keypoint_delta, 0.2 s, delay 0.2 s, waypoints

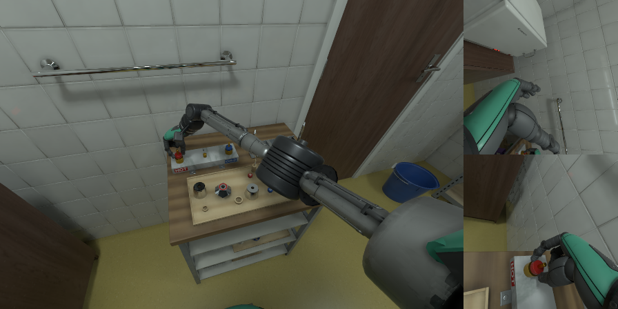R -194 479 503, 0 100 1, -95 0 32, 2, tips 1 34 124, 30 58 125, 6 45 70, -9 41 62, -21 40 56. L -509 109 -19, 25 -17 95, 86 -41 -30, 96, tips 15 12 123, 21 -106 124, 4 -106 125, -13 -107 122, -28 -104 102. Base. Head -16 38. Camera 549, 2 69 72, 100 -3 0

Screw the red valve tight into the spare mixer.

R500499499495501501504501498t513508498i492491496m500500499r500500499l501500499 L501499500499501501499501500 B500500500 E500500
